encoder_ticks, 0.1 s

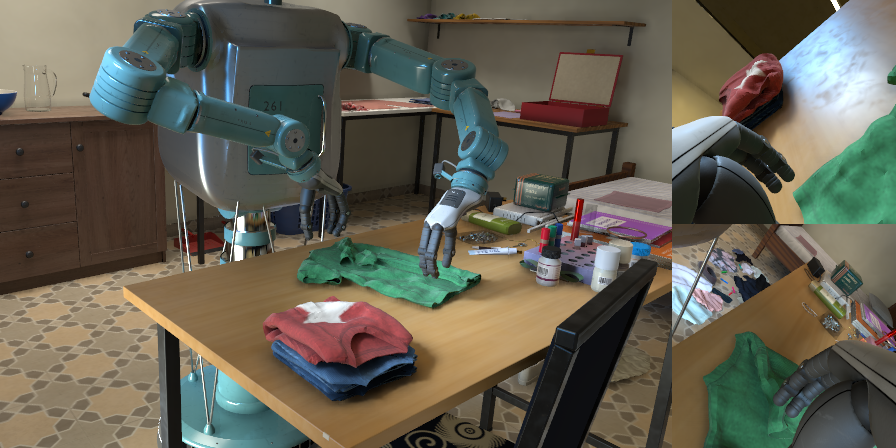R joints 84 43 -107 123 71 -38 -8, 338 -61 78, 0 0 -100, 0 100 0, 44, tips 15 17 124, 21 76 125, 4 76 125. L joints 87 10 -106 53 -57 42 127, 584 3 67, 0 0 -100, -20 98 0, 45, tips 15 -17 124, 21 -77 125, 4 -77 125. Torso joints 277. Base. Camera 1246 -840 440, -71 64 -28, 66 75 4
3007,2541,836,3450,2854,1619,1957,44,15,17,124,21,76,125,4,76,125,3043,2166,844,2649,1395,2522,3494,45,15,-17,124,21,-77,125,4,-77,125,277,0,0,2048

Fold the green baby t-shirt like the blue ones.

3039,2543,816,3390,3025,1630,1742,44,15,17,124,21,76,125,4,77,125,3043,2147,836,2637,1390,2507,3521,45,15,-17,124,21,-77,125,4,-77,125,277,0,0,2048
